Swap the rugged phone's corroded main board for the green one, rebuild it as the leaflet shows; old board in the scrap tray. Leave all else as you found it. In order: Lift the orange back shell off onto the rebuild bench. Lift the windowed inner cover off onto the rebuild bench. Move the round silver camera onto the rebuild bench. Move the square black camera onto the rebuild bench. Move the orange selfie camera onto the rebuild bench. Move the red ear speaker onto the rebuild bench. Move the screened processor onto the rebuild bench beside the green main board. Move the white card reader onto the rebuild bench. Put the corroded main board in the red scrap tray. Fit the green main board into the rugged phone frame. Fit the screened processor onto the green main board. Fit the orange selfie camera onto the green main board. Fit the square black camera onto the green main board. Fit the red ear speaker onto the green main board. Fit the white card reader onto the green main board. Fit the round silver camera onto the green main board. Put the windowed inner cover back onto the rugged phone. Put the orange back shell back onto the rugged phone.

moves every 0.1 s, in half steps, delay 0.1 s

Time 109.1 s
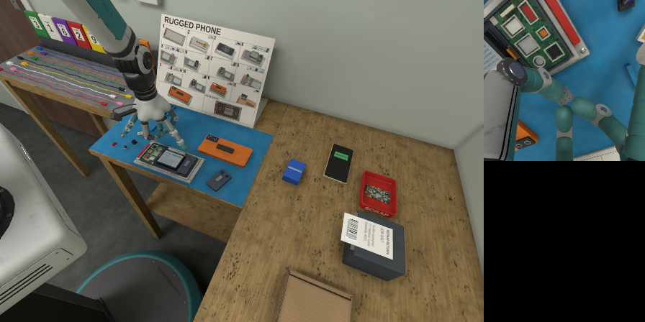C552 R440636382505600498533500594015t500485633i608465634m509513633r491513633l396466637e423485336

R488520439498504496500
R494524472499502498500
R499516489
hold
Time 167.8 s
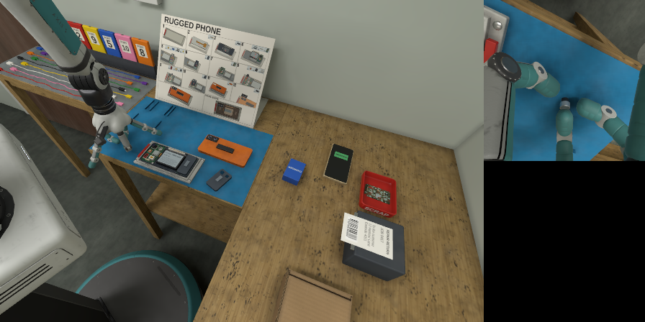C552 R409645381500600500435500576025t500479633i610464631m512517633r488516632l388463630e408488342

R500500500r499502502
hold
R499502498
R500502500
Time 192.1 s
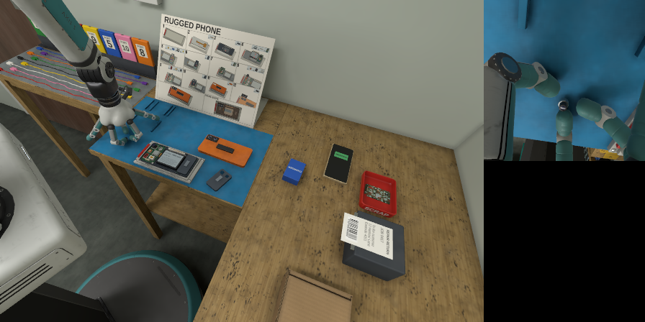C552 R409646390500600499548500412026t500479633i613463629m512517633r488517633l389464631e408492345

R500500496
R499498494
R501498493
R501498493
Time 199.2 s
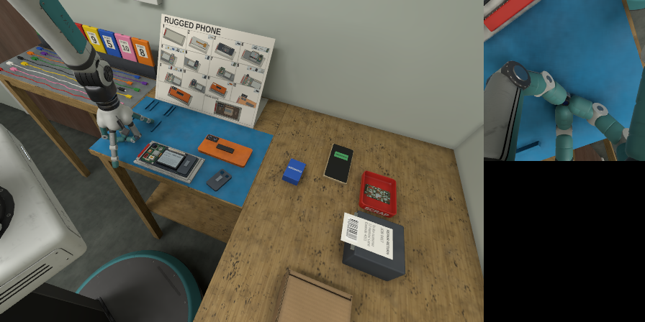C552 R408647387500600500404500528006t500489632i608465633m507509633r493509632l394466636e408492345

Ri499500501
R499498498
hold
hold
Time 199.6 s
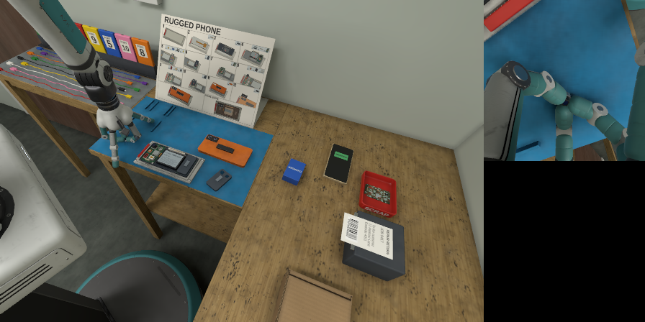C552 R408647387500600499404500528006t500489632i607465635m507509632r493509632l393465634e408492345

R501498497
hold
hold
hold
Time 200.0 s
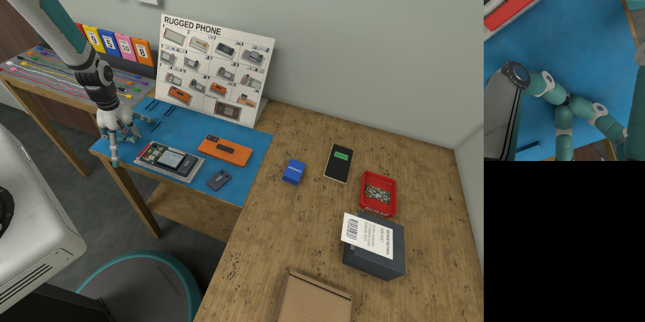C552 R408647387500600499404500528006t500489632i607465635m507509632r493509632l393465634e408492345

R499496498
hold
R501496497
R501496497
hold
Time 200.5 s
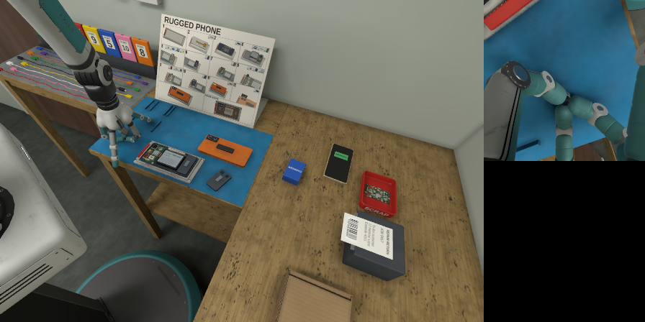C552 R408647387500600499404500528006t500489632i607465635m507509633r493509632l393465634e408491345

hold
Rt500501500i501500499m498498499r502500500
hold
R501496497
R501488497
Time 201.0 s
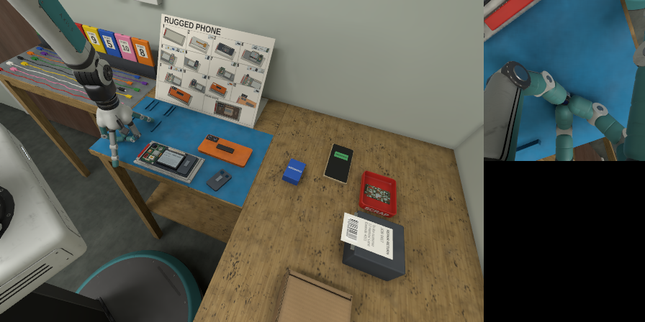C552 R408647387500600499404500528006t500489632i606466635m507509633r494509633l393465634e408491345

R501476497
R511460494502502499500
R524450490
R546460480498504496500
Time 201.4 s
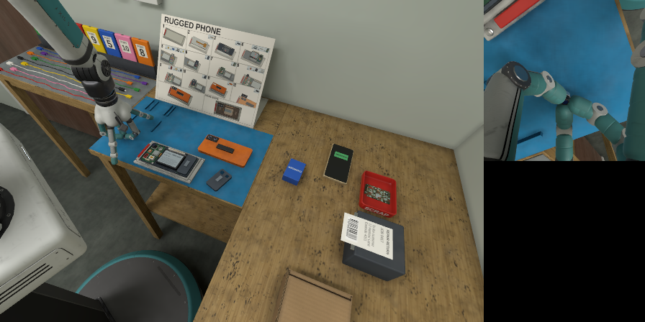C552 R409642387500600500404500528006t500489633i605466636m507509633r494509633l393465634e408488342

R569478472497506495500
R590492466496508493500
R600498463498508492500
R592504465498508492500
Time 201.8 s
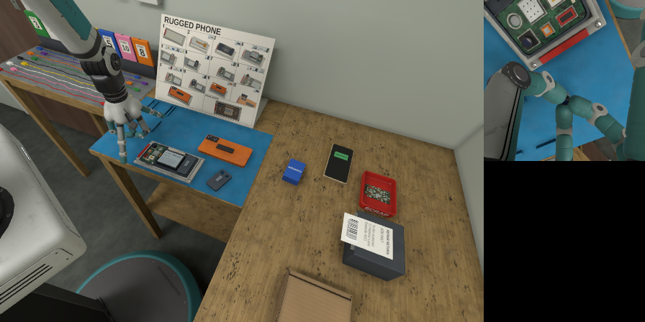C552 R423637382503600498405504532006t500489633i605466636m507509633r494509633l393465634e414483336

R574510470499506494500
R546514480
R522516491498502496500
R507512496
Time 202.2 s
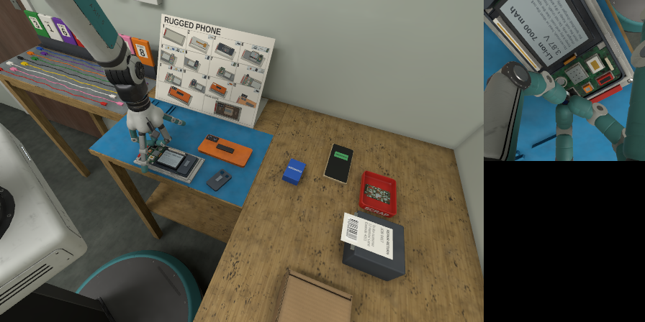C552 R439639376507600497407507536006t500489633i605466636m507509633r494509633l393465634e422484335

hold
Rm498497498
hold
hold
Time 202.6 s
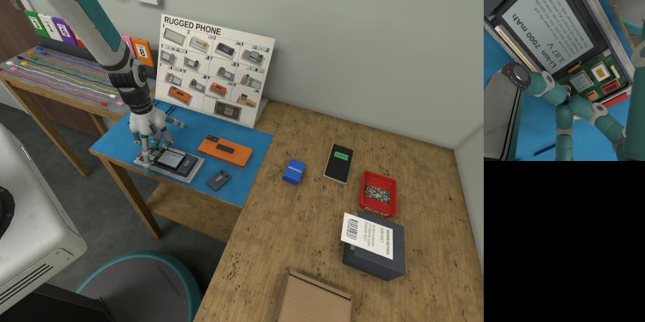C552 R440640376508600496407509537006t500489633i605466636m507509633r494509633l393465634e423485337

R501504497r501499499
R502510499
R502512499
R501510497
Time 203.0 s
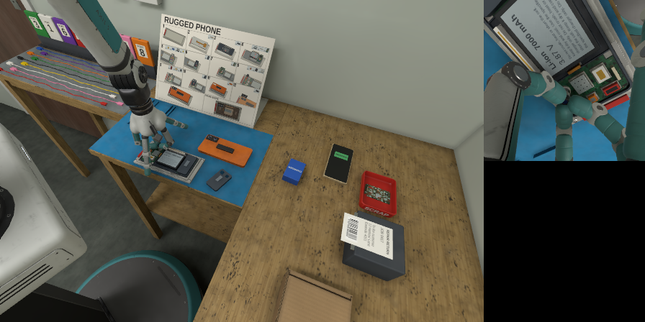C552 R440642376508600496407509537006t500489633i605466636m507509633r493508633l393465634e423486338

hold
hold
hold
hold
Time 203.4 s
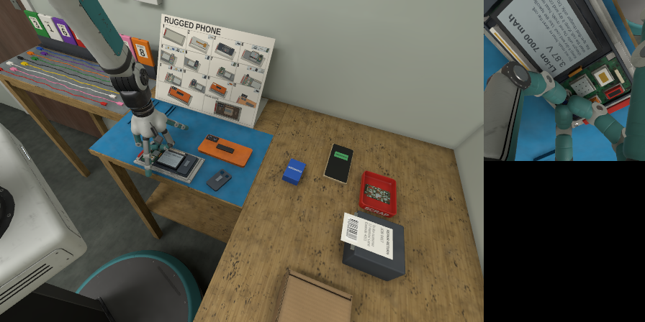C552 R440643376508600496407509537006t500489633i605466636m507509633r493508633l393465634e424487339

hold
hold
hold
hold
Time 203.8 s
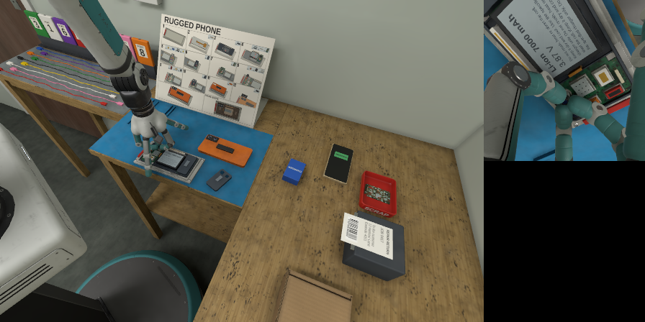C552 R440643376508600496407509537006t500489633i605466636m507509633r493508633l393465634e424487339

R498500496
R500500496
hold
hold
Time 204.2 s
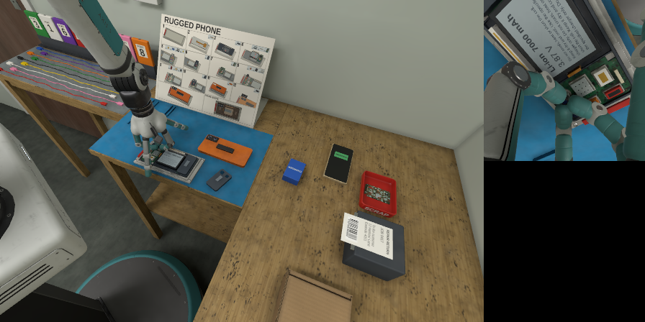C552 R440643376508600496407509537006t500489633i605466636m507508633r493508633l393465634e423487339

R502498499
hold
R499500498m497499498r502500499
hold
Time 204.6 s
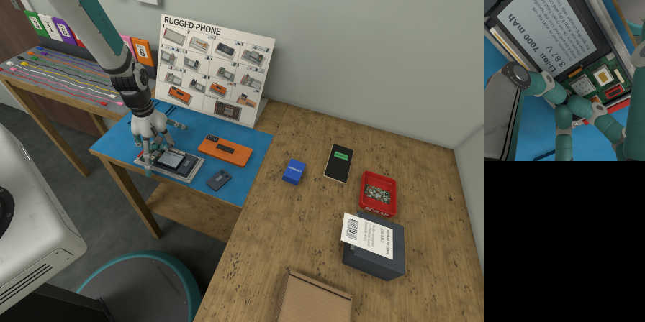C552 R440643376508600496407509537006t500489633i605466636m507508633r493508633l393465634e424487339

hold
hold
R501498497
hold
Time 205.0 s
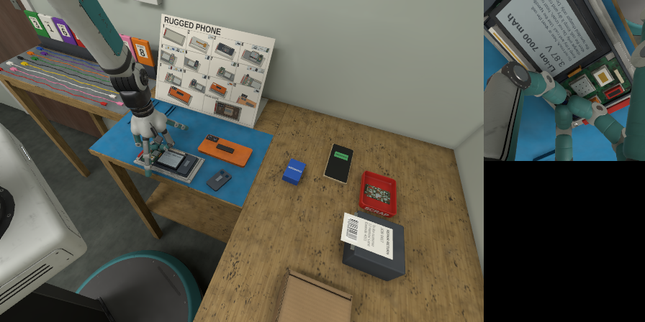C552 R440643376508600496407509537006t500489633i605466636m507509633r493508633l393465634e423487339

Ri502499498m498499499
Rt500501500i501500499m500499500r501500500
Rt500499500i501500500m501500500r500501500
Rm501501500r499501500
Rt500498500
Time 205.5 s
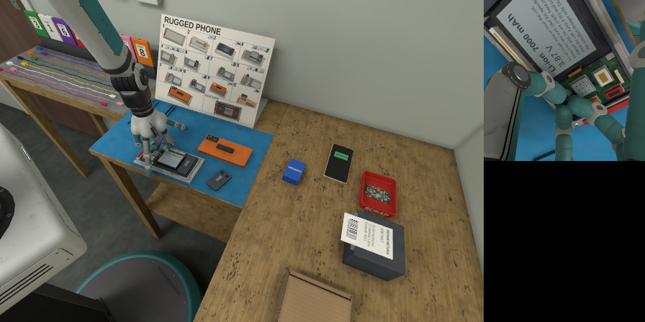C552 R440643376508600496407509537006t500489633i603467638m507509633r493508633l393465634e423487339

Rt500498500m501502500r499501500
Rt500497500i499500501r499502500
Ri498500502m501502500
Ri498500501
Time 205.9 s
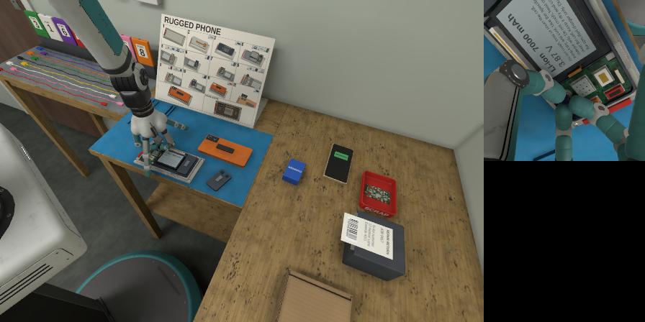C552 R440643376508600496407509537009t500487632i605466636m508510633r492510633l393465634e423487339

R501490497t500498501i501500500m501502500
R501480497
R499472498t500500501i501500500
R498470496t500501500i505498496l497499497
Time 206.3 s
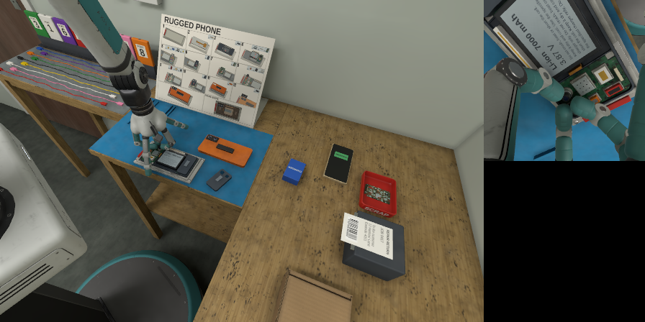C552 R440641376508600496407509537013t500485633i604466637m509511632r492511633l393465634e423486337

R499480498i507498495m499500500l496499496
Ri507498494
hold
R501498497i503499497l495498495
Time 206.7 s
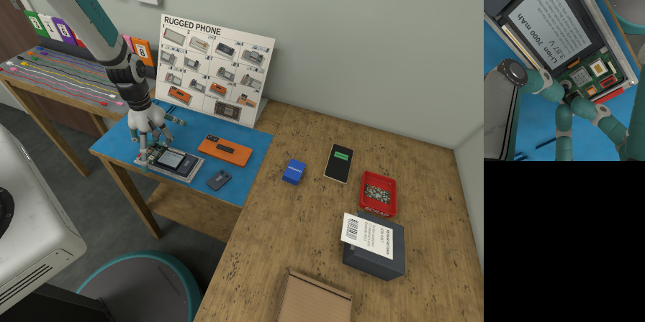C552 R440637376508600496407509537012t500486633i610465632m509512633r491511633l393465634e422483335

R503498496t500498500m501501500r499502500
R511498492503502501500t500495500m503504500r497505500
R522498486503506501500i503499497
R543498475503514501500r498503500
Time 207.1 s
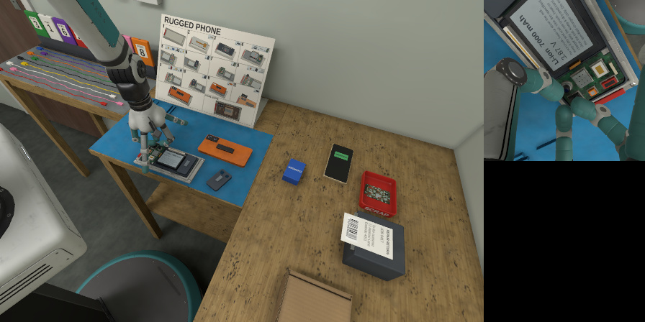C552 R441637375508600497408508537015t500484633i611464631m509513632r491512632l392465633e423483334

R563498465503520501500m501501500
R580498455504524503500l498499498
R591498450503526505500
R598498446503530505500
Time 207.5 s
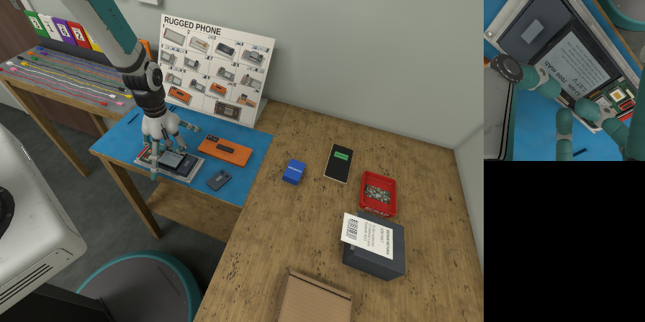C552 R453637369506600498413506549022t500481633i612464630m511515632r489515633l392465633e431483330

R598498446504530503500
R596500447503530501500
R593500449501528502500
R583502456502524504500
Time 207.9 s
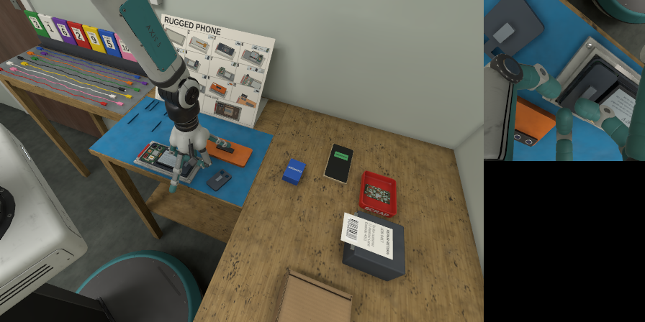C552 R474637358503600500426502567022t500481633i612464630m511515632r489515633l392465634e443483323

R566506463501520502500
R545508474500514500500
R524508485500508500500
R510504493
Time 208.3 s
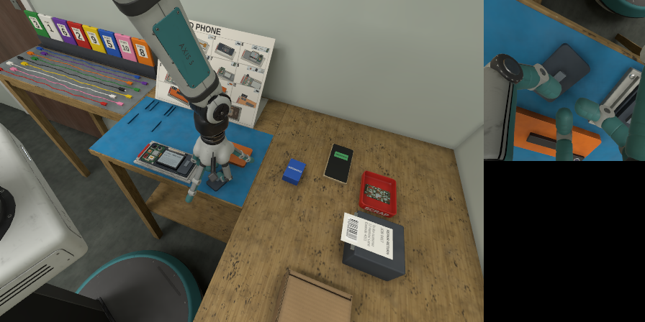C552 R488639350500600500436500577022t500481633i612464630m511515632r489515633l392465634e452486319

R503502496
hold
hold
R499502498500490500500
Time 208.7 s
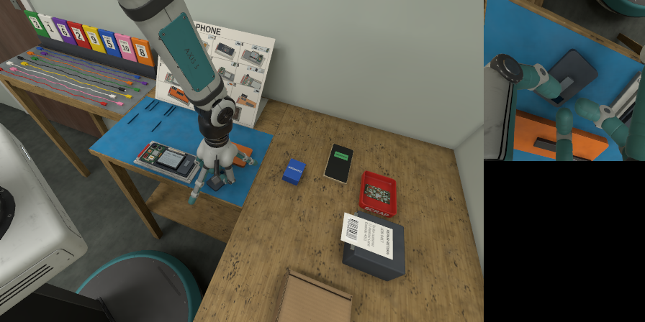C552 R489640350500600500437500578022t500481633i612464630m511515632r489515633l392465634e453487319

R499510498500482500500
R499516498500478500500
R498520496500478500500
R498520496500486500500
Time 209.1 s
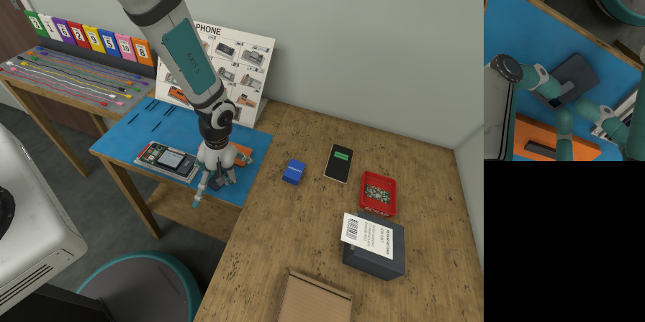C552 R489642350500600500428500569022t500481633i612464630m511515632r489515633l392465634e454488320

R499516498
hold
R499502498
hold
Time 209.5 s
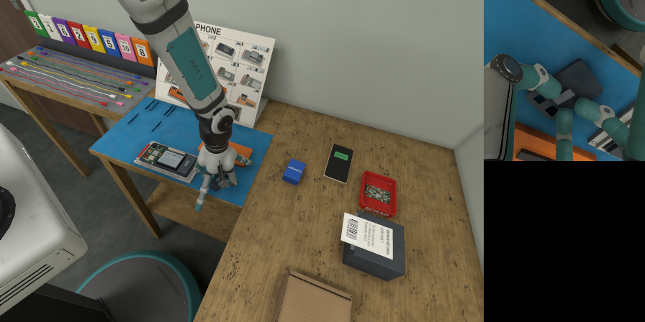C552 R489645350500600500425500566022t500481633i612464630m511515632r489515633l392465634e456491321

hold
Rt500502500i501499499m499499500r501499500l495499495
Rt500505500m497496500r503496500
hold
Rt500505500i501500499m497496500r503496500
Rt500505500m497496500r503496500
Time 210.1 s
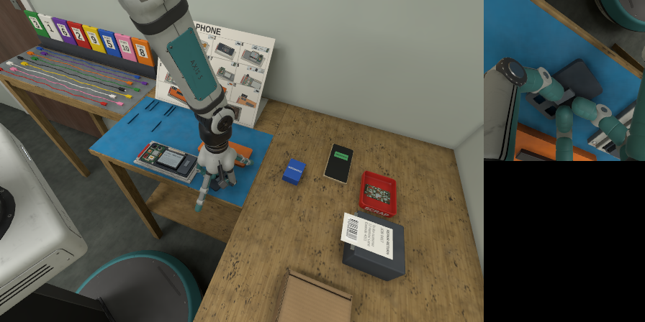C552 R489645350500600500425500567014t500485633i612463630m509512633r491512633l392465633e456491321

Rt500505500m497496500r503496500
Rt500505500m497496500r503496500
Rt500501499m499499499r501499499
Rt500503497i499500501m499497497r502497497l498499498
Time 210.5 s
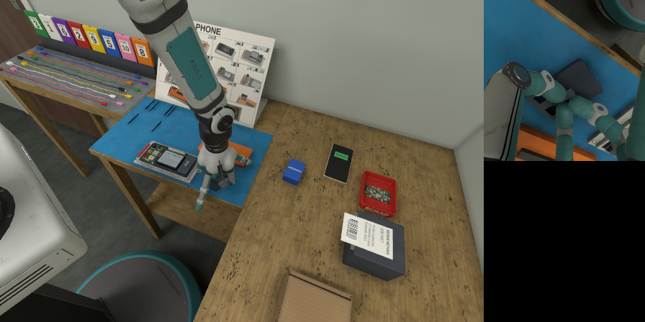C552 R489645350500600500425500567008t500489634i611464631m507510634r493510635l392465633e456490321

Ri497501502l500499500
R499498498i496501503l501500501
R501492497i496501503l501501501
R501484497i494502505l501501501
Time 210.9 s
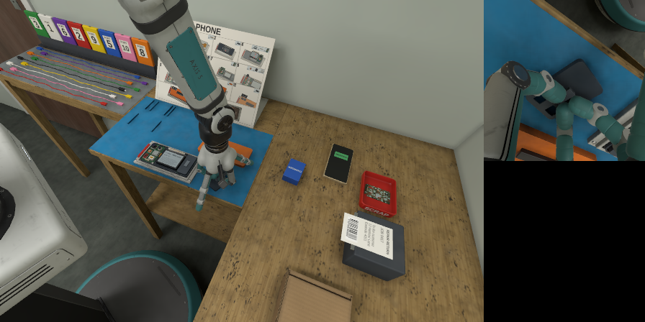C552 R489645350500600500425500567008t500488633i608465634m507510633r493510633l393465634e456490321

R499472498
R499468498i495502504r501497498l501500501
R499476498
hold
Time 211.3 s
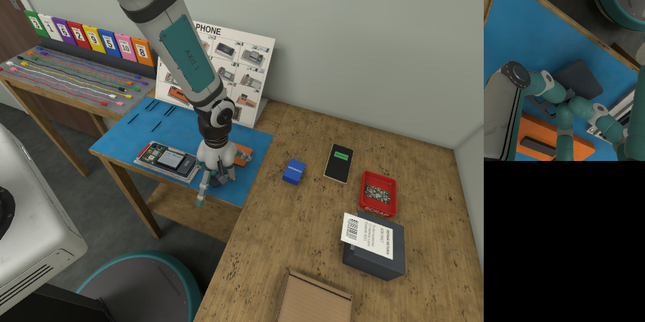C552 R489640350500600500425500567008t500488633i602467638m507510633r493510633l394466635e453487319

hold
hold
R497486499500498500500
R489474501
R465472512502494499500
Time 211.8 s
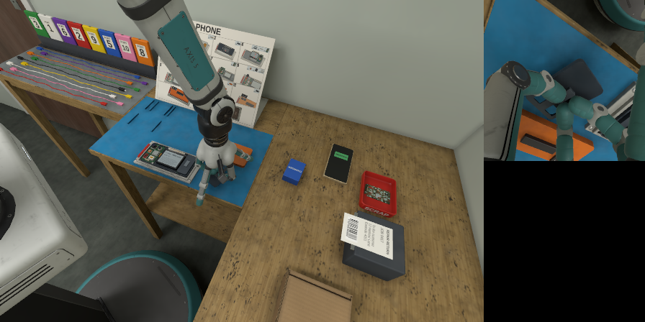C552 R489639349500600500425500566008t500488633i602467639m507510633r493510633l395466636e452486318

R440476523500488500500
R411486533500482500500
R393494541501480502500
R385498543501478502500
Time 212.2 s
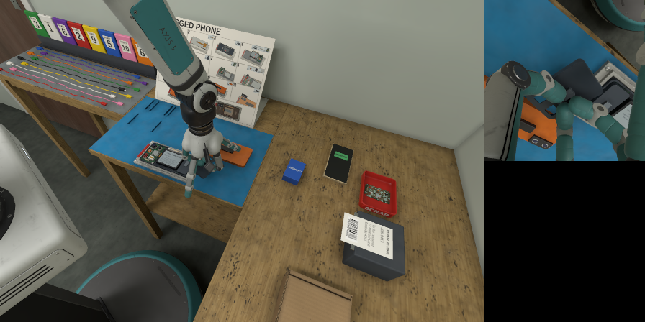C552 R480634353501600500421500562008t500488633i602467639m507510633r493510633l395466636e444481319

R385498543501478502500
R383500544501478502500
R387500544501480502500
R402506536501482502500
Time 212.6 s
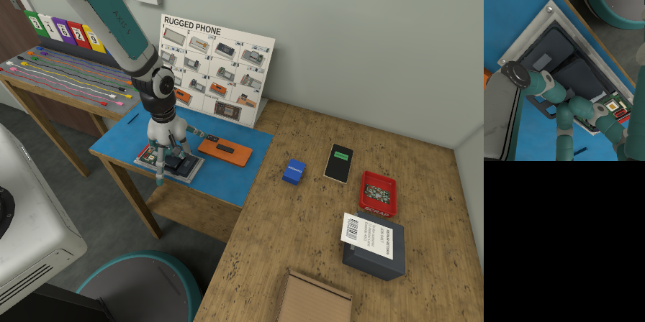C552 R453634364500600500411500546008t500488633i602467639m507510633r493510633l395466636e431479325

R420514529501486502500
R450522517501490502500
R480522509
R496514500
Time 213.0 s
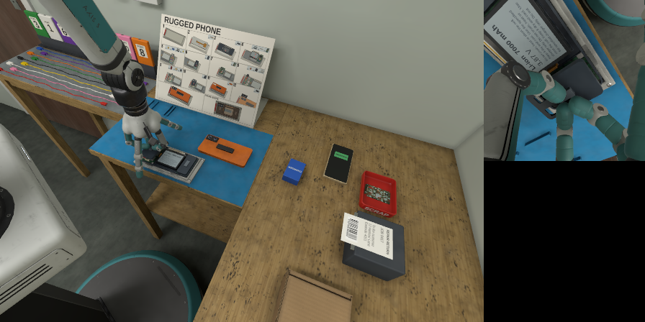C552 R436637371500600500407500537008t500488633i602467639m507510633r493510633l395466636e423481331

R499504498
hold
hold
R501504497i499500500r500497498
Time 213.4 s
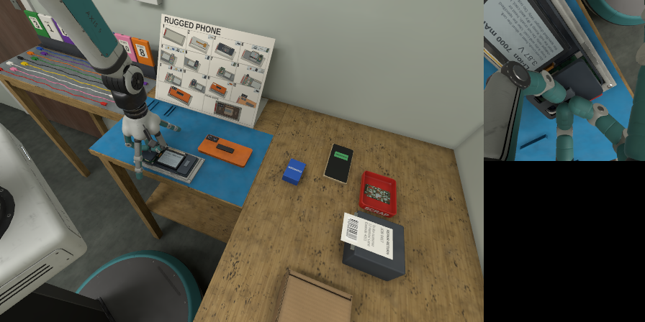C552 R435639371500600500407500536008t500488633i602467639m507510633r493510633l395466636e423483333

R501510497
R501512497
R501510497i499500501m500497498
hold
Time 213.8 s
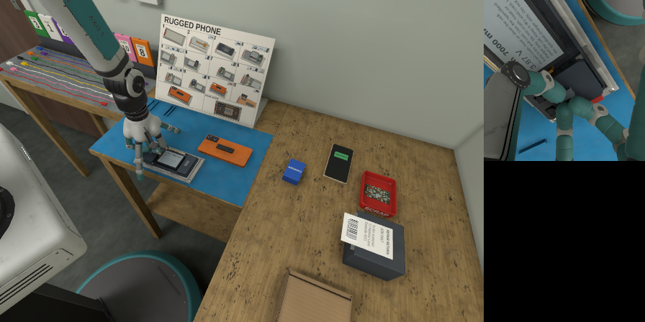C552 R435641371500600500407500536008t500488633i600467639m507510633r493510633l395466636e424484335

hold
R499510498m499496497r500496497
R499520498t500505496i498501501m498495496r501494496l502501501
R501526497i497501502m498494496l503501502
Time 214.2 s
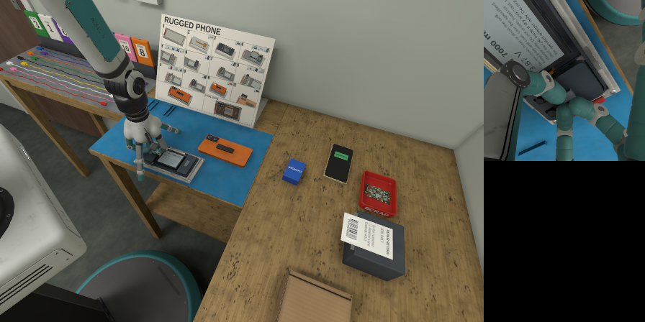C552 R435642371500600500407500536009t500489632i600467640m507511633r493511633l395466636e424485335

R500530496i496501502m497495497r503495497l504501503
Rt500506498i495502503
hold
R501516497i495502502
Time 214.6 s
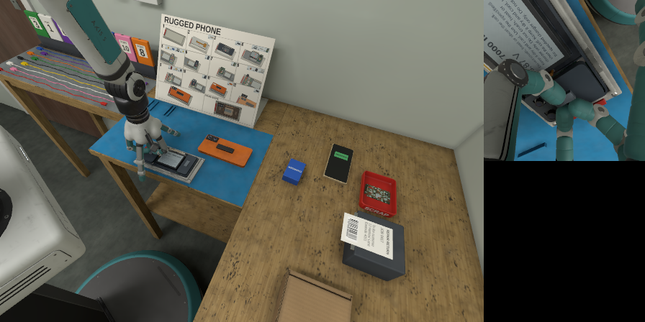C552 R435643372500600501407499536009t500488630i595469642m507511631r493511631l400467640e424486337

R501506497l500501500
R501498497
R500492496499500498500i498501501r503495497
R498492496
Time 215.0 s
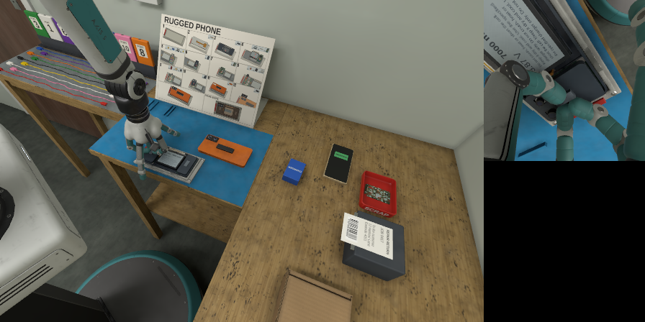C552 R435643371500600500407499536009t500489632i591471644m507511633r493511633l402469641e424485336

Rr503494495
Rm498495496
hold
Rt500505497m498496497r503496497l498499499
Rt500502499m499499499r501499499l499500500
Rt500499500m500501500r500501500
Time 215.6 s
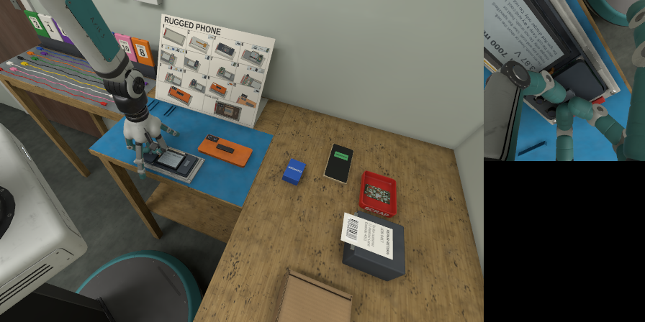C552 R435642371500600500407500536008t500488633i589471645m506510633r493510633l402469642e424484335

R501498497r499501500
Rt500498500m501501500
Rt500497500i508497496m502502500r498503500l494498496
Rt500496500i513495492m503503500l494498496
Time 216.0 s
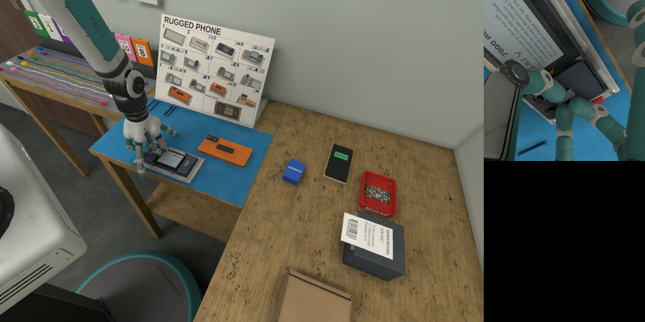C552 R435642371500600500407500536011t500487633i589471645m507511633r492511633l404470643e424484335

Ri513495492l490496493
Ri513496491l494497495
Ri510497493l490496492
R499496498i508498494
